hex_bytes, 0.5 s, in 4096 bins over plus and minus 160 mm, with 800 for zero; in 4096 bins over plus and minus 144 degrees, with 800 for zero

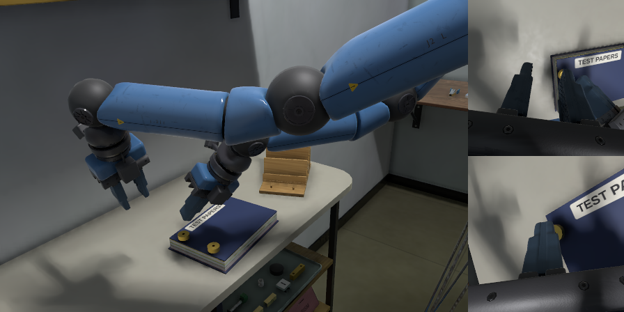R -123 442 712, -62 78 10, 68 47 56, 0. L -218 372 670, 5 94 33, 76 -25 60, 33. Base. Camera 1336, -2 41 91, 100 5 0

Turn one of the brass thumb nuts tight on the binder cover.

85A93D7687B277CAF8FEB800800800800800800A59800800800
